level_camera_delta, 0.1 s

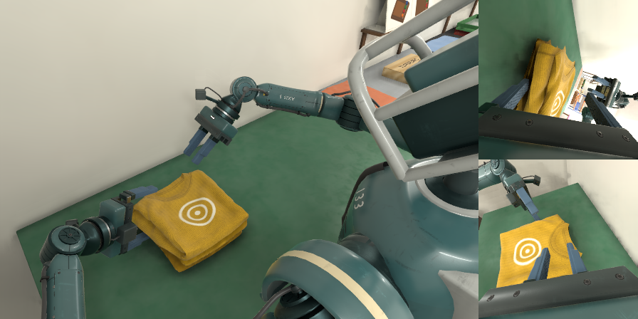R -124 494 653, -62 65 -43, -57 0 82, 34. L -220 556 513, 45 43 78, 22 -90 37, 110. Base. Camera 638, -1 62 79, 100 1 0

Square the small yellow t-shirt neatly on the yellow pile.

R500500500 L492501494500500500501 B500500500
